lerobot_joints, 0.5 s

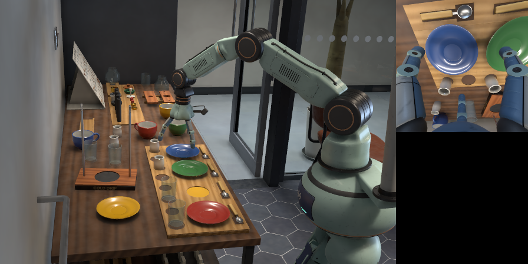R joints 42 56 66 5 53 -107, 464 -433 97, 1 0 -100, 48 88 0, 142, tips 0 -82 146, 71 41 146, -71 41 146. Torso joints 304. Base. Camera 588 1339 834, -10 -92 -37, -99 9 5
{"j1.pos": 42.1, "j2.pos": 56.1, "j3.pos": 66.4, "j4.pos": 4.9, "j5.pos": 52.8, "j6.pos": -106.5, "grip.pos": 100, "thumb_x.pos": 0.0, "thumb_y.pos": -82.3, "thumb_z.pos": 146.5, "index_x.pos": 71.0, "index_y.pos": 41.3, "index_z.pos": 146.1, "middle_x.pos": -71.1, "middle_y.pos": 40.7, "middle_z.pos": 146.5, "t1.pos": 304.2, "forward.pos": 0.0, "left.pos": 0.0, "turn_left.pos": 0.0}

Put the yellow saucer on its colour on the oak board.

{"j1.pos": 32.4, "j2.pos": 47.6, "j3.pos": 77.7, "j4.pos": 4.2, "j5.pos": 49.6, "j6.pos": -95.6, "grip.pos": 100, "thumb_x.pos": 0.0, "thumb_y.pos": -82.6, "thumb_z.pos": 146.0, "index_x.pos": 71.0, "index_y.pos": 41.5, "index_z.pos": 146.0, "middle_x.pos": -71.3, "middle_y.pos": 40.7, "middle_z.pos": 146.4, "t1.pos": 304.1, "forward.pos": -0.1, "left.pos": 0.0, "turn_left.pos": 0.0}
